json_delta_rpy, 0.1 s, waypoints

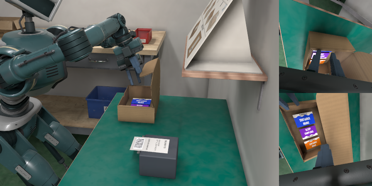R 474 11 197, 42 2 -91, 91 0 42, 0. L 436 150 90, 35 -39 -85, 94 14 32, 25. Base. Camera 647 -1087 568, -14 91 -39, 99 15 -1

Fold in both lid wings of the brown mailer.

{"right": {"position": {"x": -7.5, "y": -7.0, "z": 7.2}, "rotation": {"roll": -0.1, "pitch": 0.2, "yaw": -0.2}}, "left": {"position": {"x": 1.0, "y": 1.8, "z": -3.9}, "rotation": {"roll": 0.6, "pitch": 0.5, "yaw": -0.1}, "grip": 0.59}, "base": {"forward": 0.2, "left": -0.3, "turn_left": 0.0}}
